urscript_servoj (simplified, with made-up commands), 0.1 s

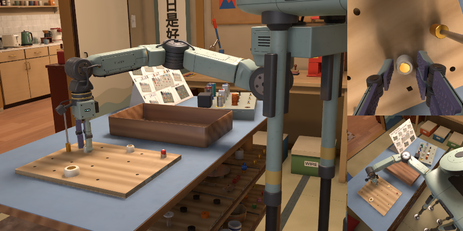R joints -15 104 -97 78 -75 87 9, 582 484 41, 0 0 -100, 99 -13 0, 34. Torso joints 618. Base. Camera -557 1004 439, 77 -59 -25, -62 -78 -4
servoj([-0.2610, 1.8109, -1.6853, 1.3532, -1.3106, 1.5175, 0.1503])
rq_move(183)
set_torso([0.618])
set_base([0.000, 0.000, 0.0000])

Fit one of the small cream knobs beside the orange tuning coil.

servoj([-0.2570, 1.8023, -1.6915, 1.3635, -1.3188, 1.5054, 0.1549])
rq_move(186)
set_base([0.000, 0.000, -0.0001])
